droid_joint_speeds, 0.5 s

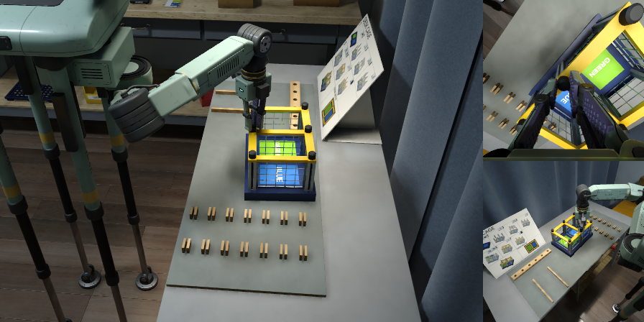R joints 75 113 -66 122 -57 96 -81, 573 -35 996, 0 1 -100, 71 71 0, 18. Torso joints 613. Base. Camera 636 -1171 1767, -6 78 -62, 100 8 0

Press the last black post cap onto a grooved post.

[0.01, 0.00, 0.01, 0.01, 0.00, 0.00, 0.00, 0.70, 0.000, 0.000, 0.000, 0.000]
